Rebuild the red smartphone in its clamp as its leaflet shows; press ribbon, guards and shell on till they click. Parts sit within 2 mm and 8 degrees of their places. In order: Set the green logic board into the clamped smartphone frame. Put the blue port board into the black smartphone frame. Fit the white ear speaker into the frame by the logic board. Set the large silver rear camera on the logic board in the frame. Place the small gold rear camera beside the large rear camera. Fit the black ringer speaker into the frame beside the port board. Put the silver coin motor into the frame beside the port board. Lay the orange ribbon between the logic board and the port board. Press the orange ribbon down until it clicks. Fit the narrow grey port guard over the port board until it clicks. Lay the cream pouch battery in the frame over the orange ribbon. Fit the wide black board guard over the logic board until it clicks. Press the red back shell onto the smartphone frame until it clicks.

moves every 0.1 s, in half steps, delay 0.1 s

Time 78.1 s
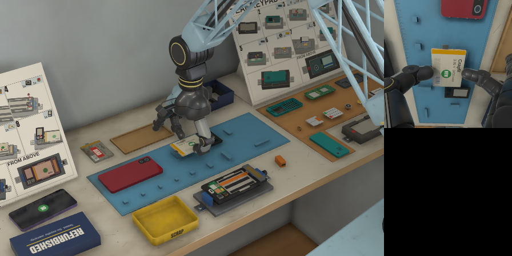C534 R505743590499600500442500581049t500462659i530610668m500535661r470611668e556590532

R574486413
R577496408
R576500410
R568504419
R558510432
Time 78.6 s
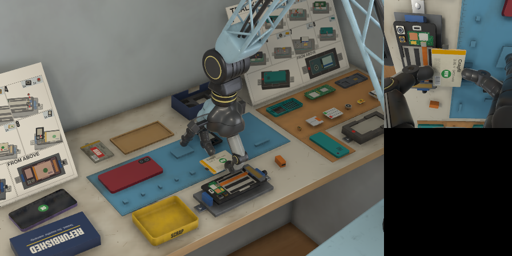C534 R524740566499600500442499581049t500462659i530610668m500535661r470611668e568576518

R543516451
R527518469
R513512486
hold
hold
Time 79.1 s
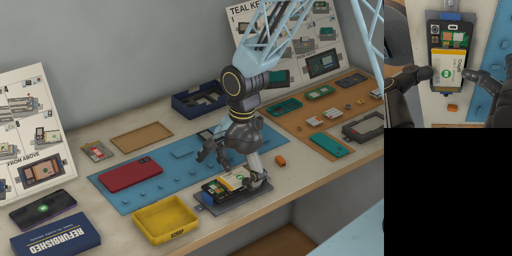C534 R532744557500600500442500581049t500462659i530610668m500535661r470611668e571573514

hold
R500504500
R500508500502500501500
R500510500
R500508500
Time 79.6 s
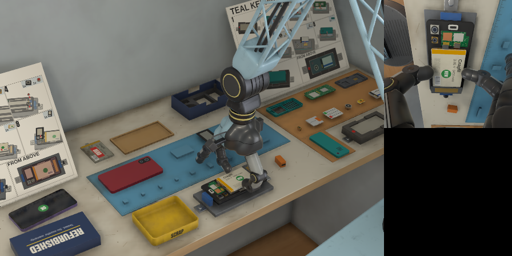C534 R532745557499600500442499581049t500462659i530610668m500535661r470611668e571574515

hold
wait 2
R500500500t500501499m500498499
Rt500501500m500499500
Rt500499501m500501501
Rm500501502
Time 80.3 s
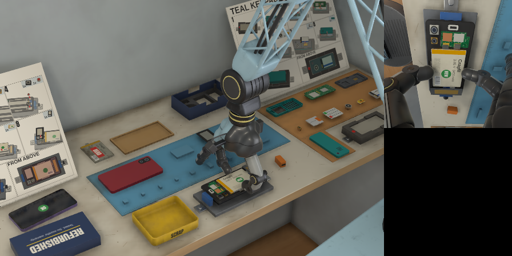C534 R532746557499600500442499581049t500462659i530610668m500535661r470611668e570574515

Rt500498504i500502499m500502504r500502499
Rt500499502i500508494m500502503r500507495
Ri500509494m500502502r500508494
Rm500501501
R500496500
R500488500
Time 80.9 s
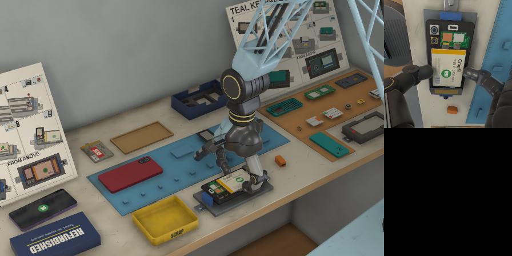C534 R532746557499600500442499581053t500461662i530619662m500538665r470619662e570574515

R501478503502496501500t500498502i500501499m500502503r500502499
R499472509502486501500i500503497r500503497
R494474518500472500500t500499502i500504497r500503497
R490484529500454500500i500504497r500505496
R490494538500438500500r500505496
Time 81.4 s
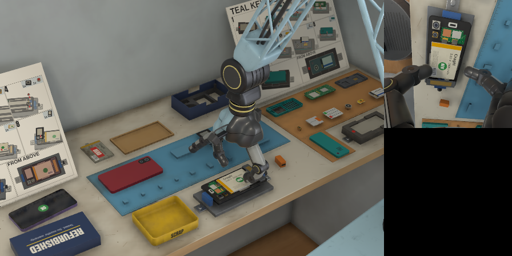C534 R531740559499600501430499571058t500459664i530623658m500540668r470619662e574572513

R487498546500426500500t500499501r500505496
R488500549501420498500i500501499r500503497
R486498552501418498500
R487498550500418500500r500502498
R486500552500418500500r500504496
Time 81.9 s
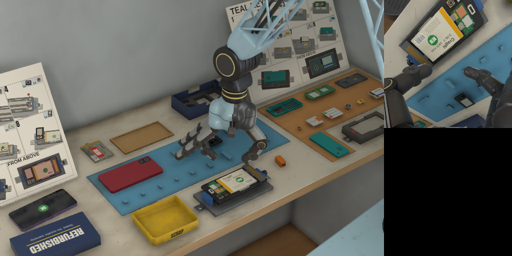C534 R528739572499600500400499506058t500458666i530623658m500540668r470622660e578575525

R487500550500418500500
R485500549500418500500
R487500550502418501500
R487500550502418501500
R487500550500418500500
